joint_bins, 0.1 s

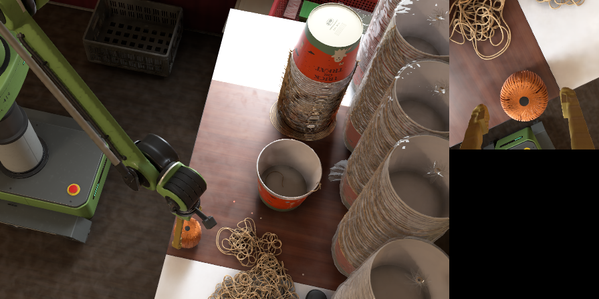R joints 25 46 137 1 89 -11, 745 -329 90, 1 0 -100, -26 -97 -1, 96. Torso joints 236. Camera 875 -790 1482, -5 45 -89, 98 20 5

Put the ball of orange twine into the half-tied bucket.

128 132 132 128 128 128 255 128
